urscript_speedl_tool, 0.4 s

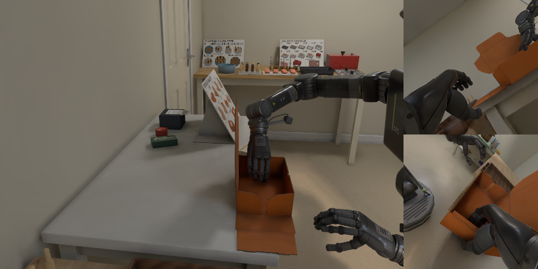R 202 511 979, 0 100 5, -8 5 -100, 47, tips 15 16 124, 21 78 126, 4 78 125, -12 78 121, -27 81 110. L 290 491 632, -85 44 30, 42 90 -14, 62, tips 15 -8 124, 21 -85 125, 4 -85 125, -13 -86 122, -28 -88 109. Base. Camera 1330, 0 35 94, 100 1 0

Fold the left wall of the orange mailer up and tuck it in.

speedl(in_tool([-0.001, 0.000, 0.001, 0.00, 0.00, 0.00]), a=5) # right
rq_move(122) # right
set_thumb([0.000, 0.000, 0.000]) # right
set_index([0.003, 0.000, 0.001]) # right
set_middle([0.000, 0.000, 0.000]) # right
set_ring([0.000, 0.000, 0.000]) # right
set_little([0.000, 0.000, 0.000]) # right
speedl(in_tool([0.049, 0.074, 0.072, 0.22, -0.14, -0.05]), a=5) # left
rq_move(90) # left
set_thumb([0.000, 0.000, 0.000]) # left
set_index([0.000, 0.000, 0.000]) # left
set_middle([0.000, 0.000, 0.000]) # left
set_ring([0.000, 0.000, 0.000]) # left
set_little([0.000, 0.000, 0.000]) # left
set_base([0.000, 0.000, 0.000])
